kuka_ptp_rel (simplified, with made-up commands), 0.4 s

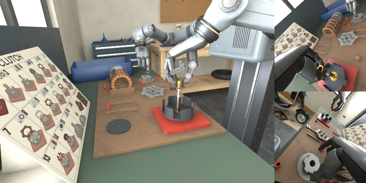R joints 6 71 -1 125 97 -73 -34, 464 -265 77, 0 0 -100, 35 94 0, 50, tips 17 1 124, 28 91 125, 6 44 75, -13 40 67. L joints 41 69 -28 122 80 -70 9, 551 166 154, 0 0 -100, -69 72 0, 14, tips 17 -30 123, 25 -61 125, 6 -61 125, -14 -43 56. Torso joints 579. Base. Camera 849 541 310, -35 -86 -38, -92 40 -6

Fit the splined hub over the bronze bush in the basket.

R: PTP_REL {A1 -0.05, A2 0.01, A3 0.05, A4 0.04, A5 0.01, A6 0.01, A7 0.01}
R: GRIP(50.1)
L: PTP_REL {A1 -1.98, A2 -0.35, A3 -1.04, A4 0.37, A5 -2.07, A6 1.78, A7 -0.21}
L: GRIP(0.4)
